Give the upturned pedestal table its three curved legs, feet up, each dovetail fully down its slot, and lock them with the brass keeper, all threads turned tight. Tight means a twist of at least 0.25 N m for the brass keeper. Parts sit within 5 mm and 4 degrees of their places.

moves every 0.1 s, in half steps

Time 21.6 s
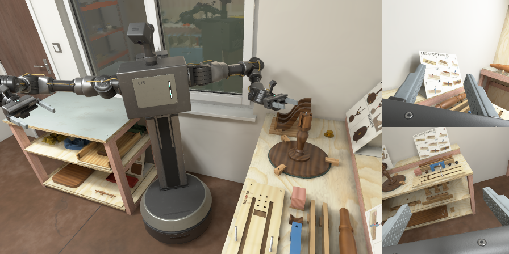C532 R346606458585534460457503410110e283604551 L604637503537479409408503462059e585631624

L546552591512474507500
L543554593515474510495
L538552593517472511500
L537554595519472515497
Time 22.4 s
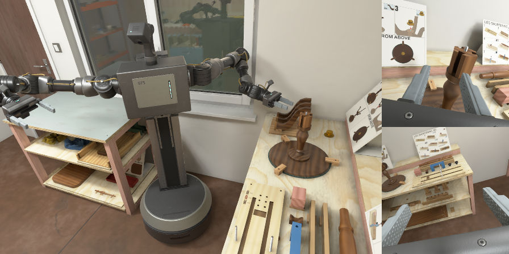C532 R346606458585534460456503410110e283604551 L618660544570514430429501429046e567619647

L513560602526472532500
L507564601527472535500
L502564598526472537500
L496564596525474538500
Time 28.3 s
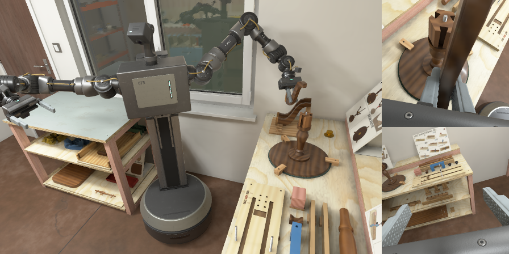C532 R347606458585534460456503410110e283604551 L622654543503571429400500497017e573565615

L472456435504528500500
L477466445502522501500
L484478462500516500500
L489486474500512500500
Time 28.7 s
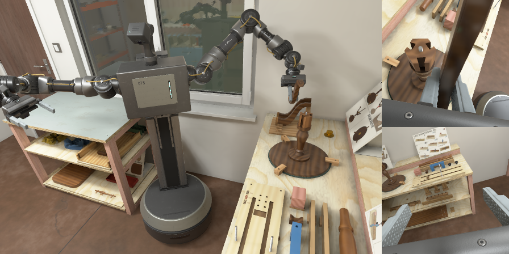C532 R346606457585534460456503410110e283604551 L617645529488573432401500517017e575561608

L493492487500508500500
L497496496
hold
hold
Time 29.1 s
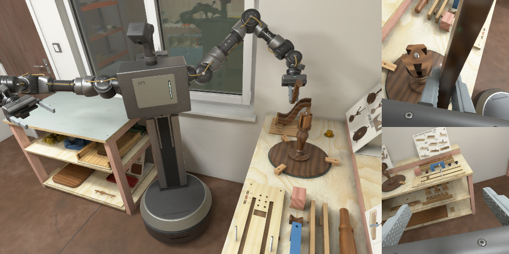C532 R346606457585534460456503410110e283604551 L616644527486573433402500521017e575561606

L495492484500508500500
L488484467500516500500
L483480452500526500500
L480478444500532500500
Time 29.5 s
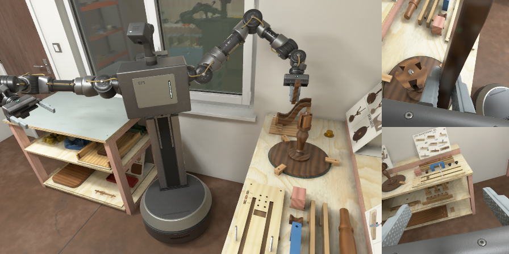C532 R346606457585534460456503410110e283604551 L613641520476573436406500534017e577561602

L480480444500534500500
L481482447497536501500
L481486451497536501500
L483490452497536501500
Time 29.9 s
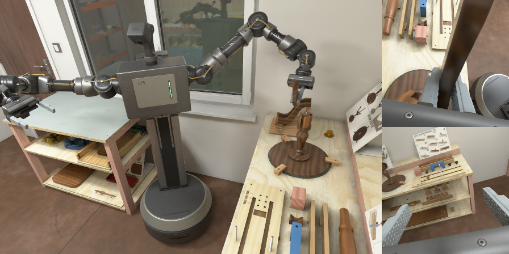C532 R346606458585534460456503410110e283604551 L609638508460572444418500558017e582563591

L483496452499536502500
L485506456499534502500
L487518461497530501500
L489528469496526503500
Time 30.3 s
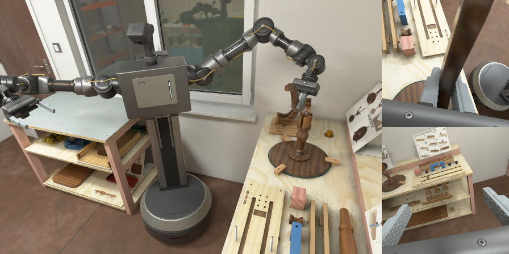C532 R346606457585534460456503410110e283604551 L606640499447571454435500576017e587568578

L493532483499516502500
L498530492500508500500
L499518497
L498506499
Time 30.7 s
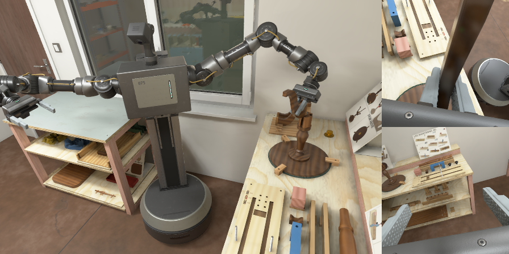C532 R347606457585534460456503410110e283604551 L606645497444571457440500580017e590573573

hold
hold
hold
L502502501
L502506501
